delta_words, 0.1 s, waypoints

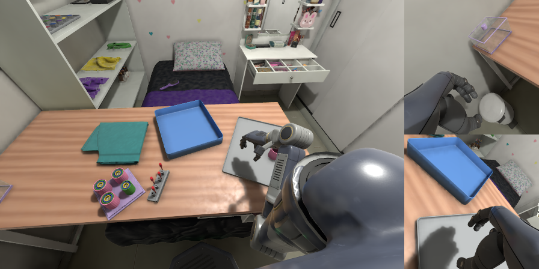R 205 559 391, -1 100 -1, -48 1 88, 61, tips 15 9 125, 24 85 126, 6 84 125, -10 40 66, -21 39 60. L -580 498 -18, 0 100 0, 98 0 -19, 29, tips 14 -25 124, 24 -69 125, 6 -69 125, -10 -40 66, -21 -39 60. Base. Head -26 49. Camera 665, 0 75 66, 100 0 0

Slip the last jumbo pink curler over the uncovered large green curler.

R right 95 away 31 cw 11t500500500i500500500m500500500l499500500 L right 0 ccw 1 open 1t500501500m500500500r500500500l499499499 B500500500
